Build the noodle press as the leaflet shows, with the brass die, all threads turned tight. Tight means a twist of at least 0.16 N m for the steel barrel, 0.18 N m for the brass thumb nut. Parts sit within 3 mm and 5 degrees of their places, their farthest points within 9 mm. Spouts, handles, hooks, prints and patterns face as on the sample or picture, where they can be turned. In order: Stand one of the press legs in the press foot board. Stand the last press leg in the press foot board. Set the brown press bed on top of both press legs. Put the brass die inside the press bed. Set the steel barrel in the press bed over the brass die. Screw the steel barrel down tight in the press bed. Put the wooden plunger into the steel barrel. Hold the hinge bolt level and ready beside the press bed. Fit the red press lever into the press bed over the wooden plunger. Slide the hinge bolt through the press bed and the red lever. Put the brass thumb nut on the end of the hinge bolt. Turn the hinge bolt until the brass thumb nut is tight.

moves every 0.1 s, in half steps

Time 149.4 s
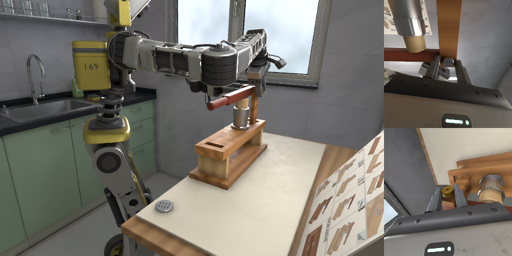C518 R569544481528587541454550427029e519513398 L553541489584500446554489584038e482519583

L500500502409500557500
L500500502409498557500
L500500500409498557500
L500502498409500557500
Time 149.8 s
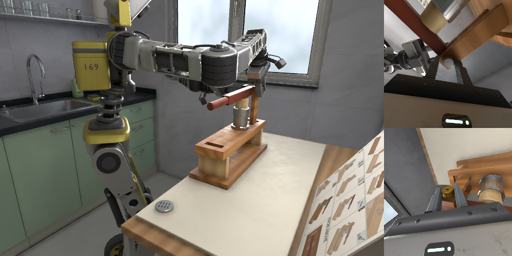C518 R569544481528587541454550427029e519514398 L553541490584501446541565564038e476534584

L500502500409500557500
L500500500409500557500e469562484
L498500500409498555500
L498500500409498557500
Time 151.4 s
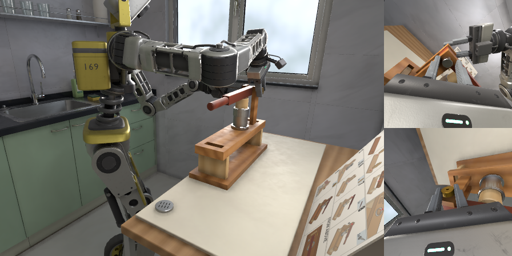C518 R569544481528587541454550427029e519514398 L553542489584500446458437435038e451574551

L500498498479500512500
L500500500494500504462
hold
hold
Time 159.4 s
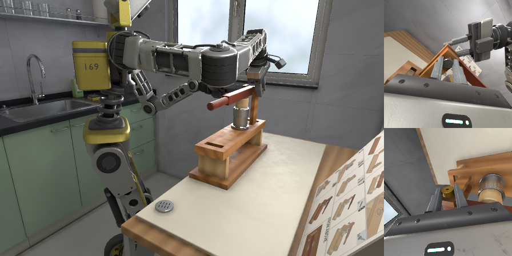C518 R569544481527587542454550427028e519514398 L553542490584500447452456424023e452573554

L498498498589502443500
L498498498591502441500
L498498498593502441500
L498498498593502441500
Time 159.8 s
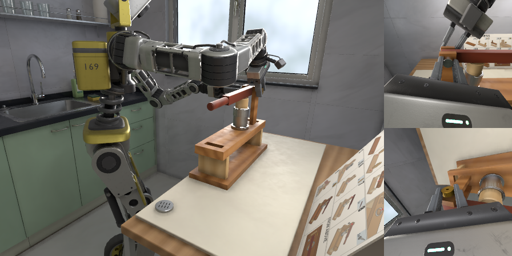C518 R569544481528587541454550427028e519514397 L553542490584500446449534421023e458566567

L498498498593502441500
L498498498593502443500
L498498498591502443500
L498498498591502441500
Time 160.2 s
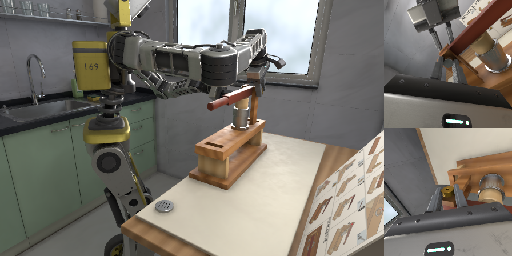C518 R569544481528587541454550427028e519514397 L553542490584500446478592466023e465557576

L498500498593502441500
L498500498593502443500e536432533
L500500500593502443500
L500500500593502443500
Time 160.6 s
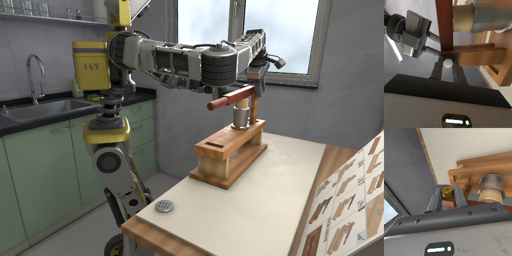C518 R569544481528587541454550427028e519513397 L553542490584501446521592534023e472543583

L500500500593502441500
R500498502 L500500500591502443500
L500500500591500443500
L500500500591500443500e530424496
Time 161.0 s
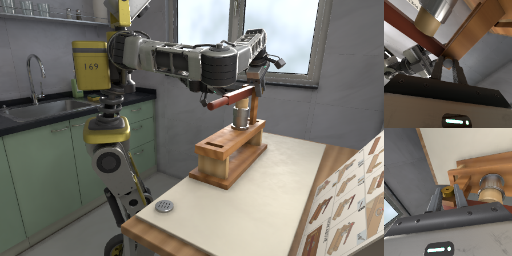C518 R568544481528587541454550427028e519513398 L553542490585501447550533580023e479529584

L500500500591502443500
L500500500593502443500
L500498500593502443500
R498498500 L500498500591502445500
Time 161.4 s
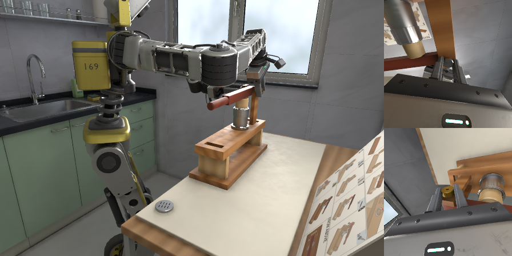C518 R568544482528587541453550427028e519513398 L553542489585500447547454575023e484513581

L500498500589502445500e521428465
L500498500586502446500
L502498500567500459500
L502498502544500473500e505474482
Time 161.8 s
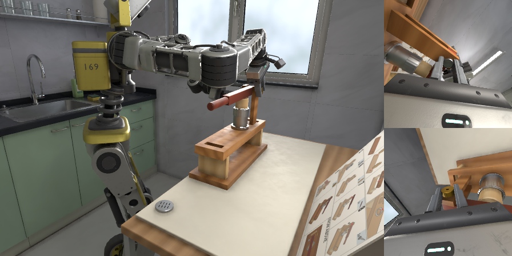C518 R568544481528587542453550427028e519514398 L553542489585500447519407531023e488499574

L502498502523500486500
L502498502506500494515
L502498502500500500500
hold
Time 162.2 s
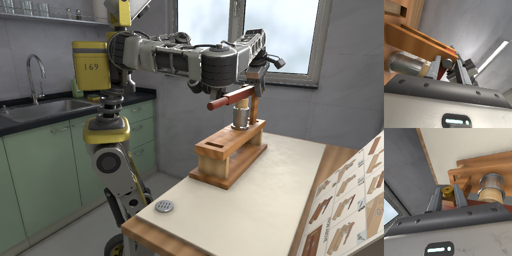C518 R568544482528587541454550427028e519514398 L553541490585499447513403521038e488498573

hold
L498502498496500502500
L498502498483500511500
L500500500466500521500
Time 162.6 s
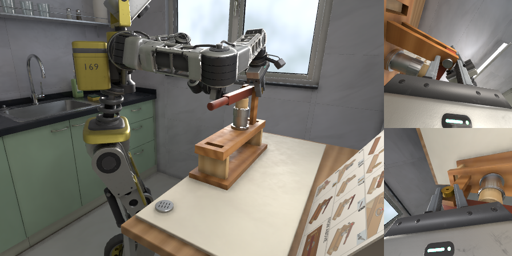C518 R568544482528587542454550427028e519514398 L553542489585500447516405526038e488499574

L500500500443500536500
L498500500422500548500
L498500500411500555500
L498500500409500557500
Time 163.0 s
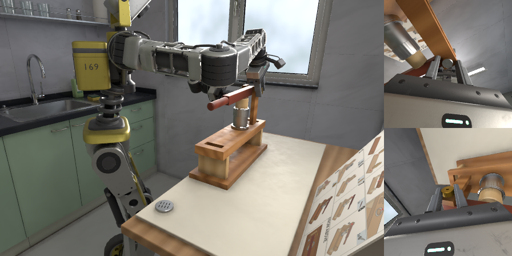C518 R568544482528587542454550427028e519514398 L553542490585500447543442569038e485511581

L500500500409500557500
L500500498409500557500
L500500500409500557500e475566508
L498498500409500555500
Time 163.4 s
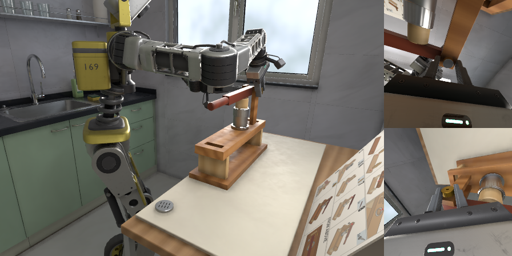C518 R568544482528587542454550427028e519514398 L553542489584501446553519583038e479527584

L498500500409500557500
L498500498409500557500
L500500498409498557500
L500500500409498557500
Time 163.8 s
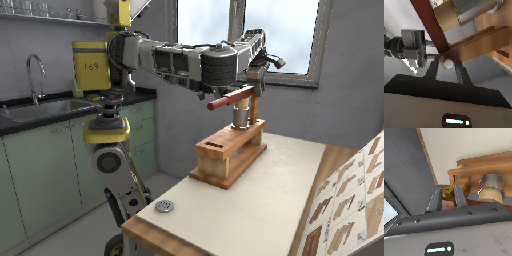C518 R568544482528587542454550427028e519514398 L553542489584501446528585545038e473542583

L500500500409500557500
L498500498409500557500
L498500498409498557500
L498498500409498555500
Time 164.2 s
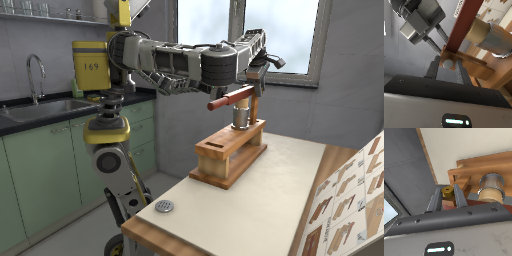C518 R568544482528587541454550427028e519514398 L553542489584501446485597479038e466555577

L500498500409500555500
L500500500409500557500e473540464
L500500498409500557500
L500500498411500557500
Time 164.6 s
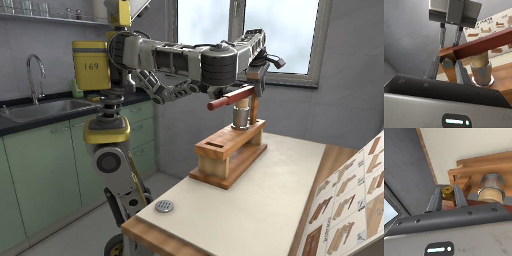C518 R568544482528587541454550427028e519513398 L553542489584500445452547426038e459565569

L500500500411500557500
L500500500411498557500
L500500500411498555500
L500500500416500554500
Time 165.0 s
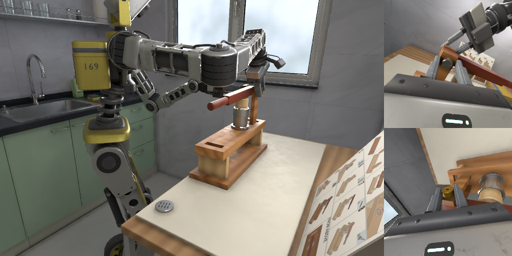C518 R568544482528587542454550427028e519513398 L553542489584500446449469420038e453573556

L500500500435500541500
L498498500456500527500
L500500500479500512500
L500500498494500504462
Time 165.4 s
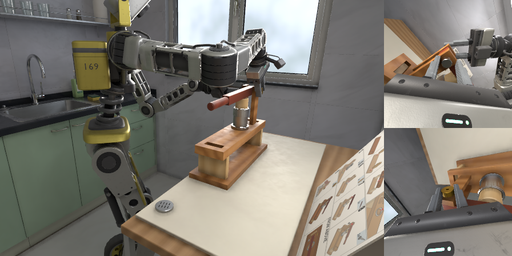C518 R568544482528587542454550427028e519513398 L553542489584499446460432439038e449575548

L500500500
hold
hold
hold
hold
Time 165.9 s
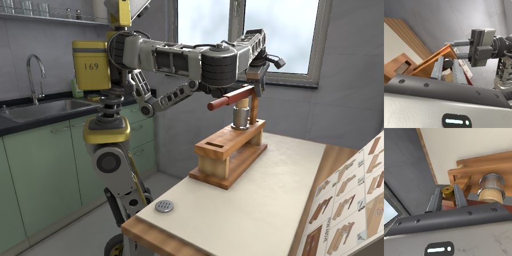C518 R568544482528587542454550427028e519513398 L553542490584499446460432439023e449575548

R500498500 L498496498515500489500
L498496498534500479500
L498496500559500462500
L498496498578502450500
